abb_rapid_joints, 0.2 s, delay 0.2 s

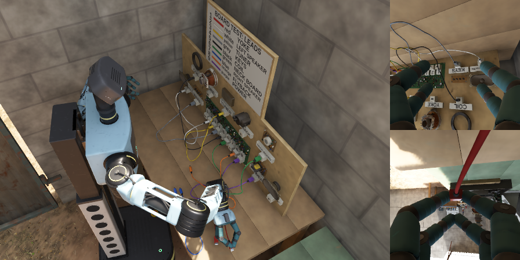R joints 99 48 -135 109 55 -101 63, 426 -411 96, 7 -82 -57, 100 9 0, 11, tips 18 -12 130, 19 15 131, -19 5 130, -19 -5 130. L joints -47 -6 92 136 99 -92 -146, 152 464 187, 74 -10 -67, 14 99 0, 65, tips 18 41 131, 19 -41 131, -19 -41 131, -19 41 131. Torso joints 712. Base. Camera 183 -859 1318, 15 65 -75, 98 -22 0
T_ROB_R: MoveAbsJ [98.9,47.5,-134.9,108.8,54.8,-101.0,63.4], vmax, fine, tool0;
T_ROB_R: g_MoveTo 10.6;
T_ROB_R: Set_thumb [18.4,-12.1,130.0];
T_ROB_R: Set_index [18.6,14.7,130.6];
T_ROB_R: Set_middle [-18.6,4.5,130.0];
T_ROB_R: Set_ring [-18.6,-5.4,129.6];
T_ROB_L: MoveAbsJ [-47.3,-6.5,91.6,136.0,98.7,-92.3,-145.7], vmax, fine, tool0;
T_ROB_L: g_MoveTo 65.5;
T_ROB_L: Set_thumb [18.1,40.9,131.4];
T_ROB_L: Set_index [18.6,-40.8,131.1];
T_ROB_L: Set_middle [-18.6,-40.5,130.8];
T_ROB_L: Set_ring [-18.6,40.5,131.1];
Set_torso [711.5];
Set_base [0.0,0.0,0.0];

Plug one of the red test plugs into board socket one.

T_ROB_R: MoveAbsJ [104.6,66.5,-132.5,119.4,42.0,-104.2,49.1], vmax, fine, tool0;
T_ROB_R: g_MoveTo 0.0;
T_ROB_R: Set_thumb [18.3,13.0,115.9];
T_ROB_R: Set_index [18.6,-25.4,102.6];
T_ROB_R: Set_middle [-18.6,-30.6,100.9];
T_ROB_R: Set_ring [-18.6,29.6,101.6];
T_ROB_L: MoveAbsJ [-47.4,-6.4,91.6,136.0,98.7,-92.3,-145.6], vmax, fine, tool0;
T_ROB_L: g_MoveTo 65.7;
T_ROB_L: Set_thumb [18.1,41.1,131.4];
T_ROB_L: Set_index [18.6,-41.2,131.1];
T_ROB_L: Set_middle [-18.6,-40.9,130.8];
T_ROB_L: Set_ring [-18.6,40.9,131.1];
